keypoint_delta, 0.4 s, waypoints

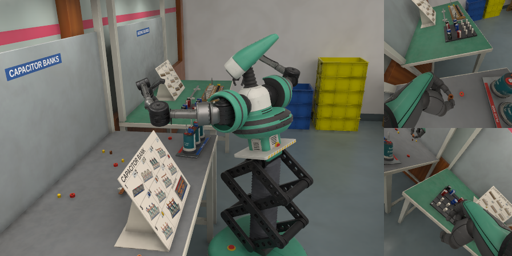R 306 561 2302, -1 100 1, -100 -1 6, 16, tips 15 25 124, 15 69 125, 6 44 74, -10 40 66, -21 39 59. L -197 622 1862, 37 91 -21, 9 -25 -96, 2, tips 16 -35 124, 16 -60 125, 7 -44 68, -10 -41 60, -21 -40 55. Base. Camera 784, -1 36 93, 100 3 0

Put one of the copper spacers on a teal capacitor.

R500500500505500500496500500t500500500i500500500m500500500r500500499l500500500 L549494509520485487531481478t499495498i500504499m500500501r500500500l500500500 B500500500
